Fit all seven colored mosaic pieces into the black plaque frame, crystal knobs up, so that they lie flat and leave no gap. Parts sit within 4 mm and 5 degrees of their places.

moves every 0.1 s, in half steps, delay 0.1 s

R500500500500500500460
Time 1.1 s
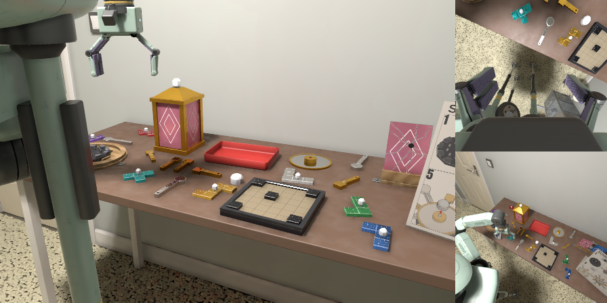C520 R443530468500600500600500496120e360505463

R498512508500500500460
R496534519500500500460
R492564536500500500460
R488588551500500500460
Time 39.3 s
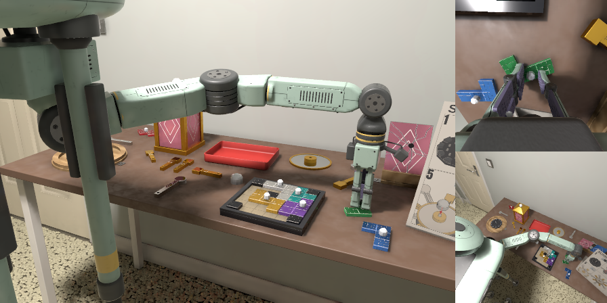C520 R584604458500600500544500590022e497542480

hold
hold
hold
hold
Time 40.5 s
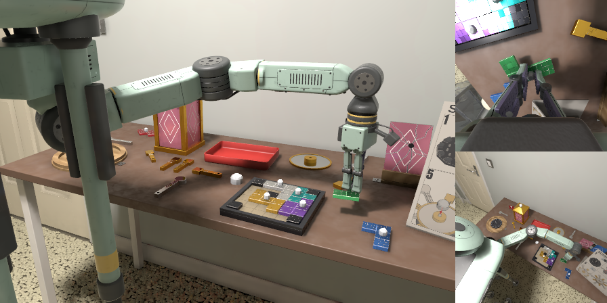C520 R573591455501600501576499564012e490533491

R406488472499590501500
R404496473500590503500
R403498472500590503500
R403498472500590503500
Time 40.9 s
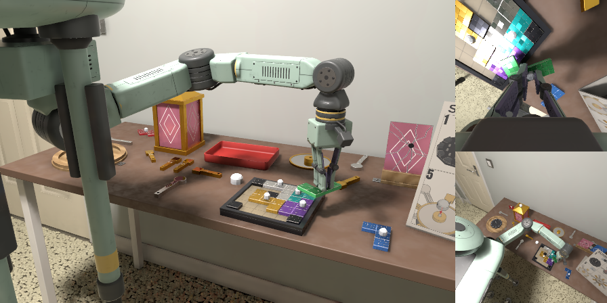C520 R554589450501600501600499506012e480531503

R404500473500590503500
R406504475500590503500
R407510473499588501500
R420516478499574501500
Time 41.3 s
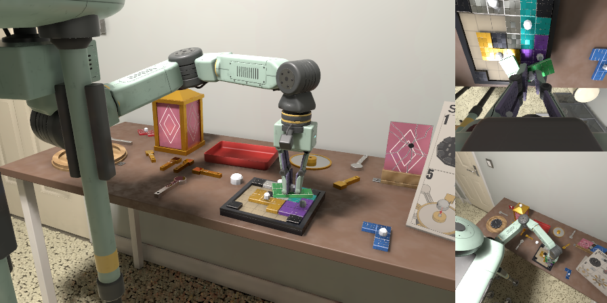C520 R534590444501600501583499445012e473532511

R445518484500554503500
R468514490500536503500
R487506496
R496502499
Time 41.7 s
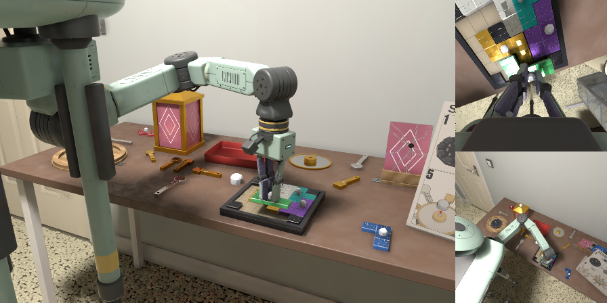C520 R526593442501600500565500424012e471534514

hold
hold
R499518499
R497536500
R497538500
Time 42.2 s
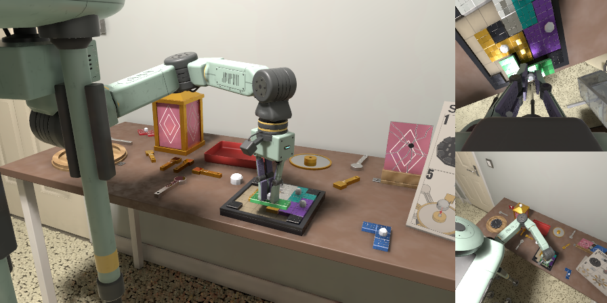C520 R526595442500600500565500424012e471536514

R499528501
R500518500
R503512500
R504506499
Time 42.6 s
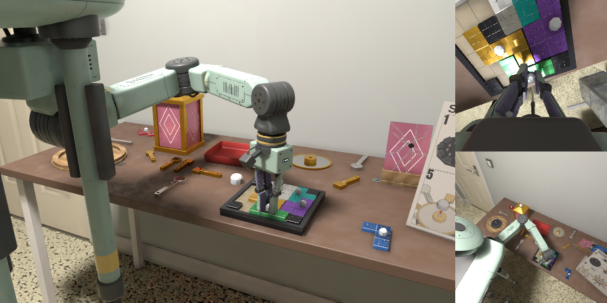C520 R525601442500600500565500424012e471538514

R501502499
hold
hold
R500500500500500500514
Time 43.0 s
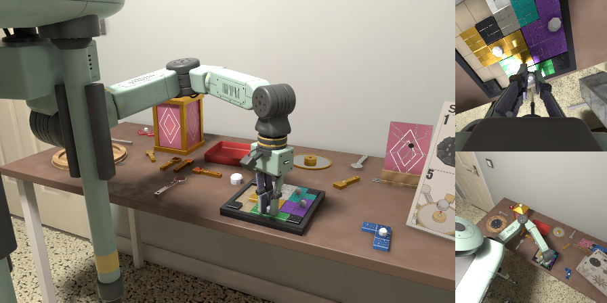C520 R526601442500600500565500424012e471538514

hold
hold
hold
hold
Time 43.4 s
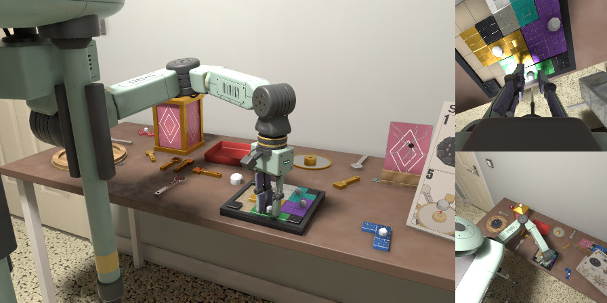C520 R526601442500600500565500424026e472538514

hold
R499486501
R499460501
R518444496500506500500
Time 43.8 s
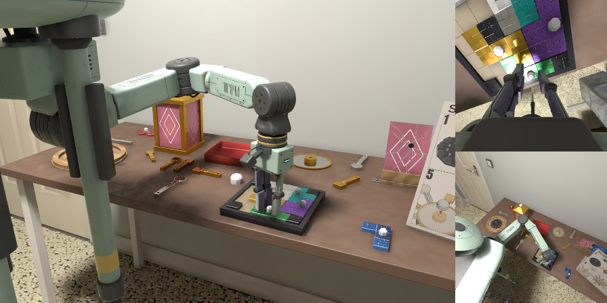C520 R526597442500600500565500424026e471536514

R551454484500518500500
R584468474500530500500
R602482467500538500500
R616490465500542500500
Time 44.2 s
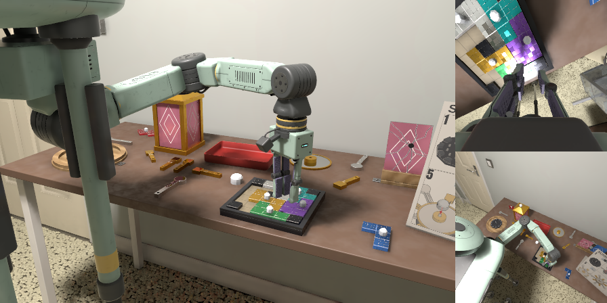C520 R541590437500600500550500413026e480534504

R618498463500540500500
R618502463501540499500
R618502463500542497500
R616510465500542497500
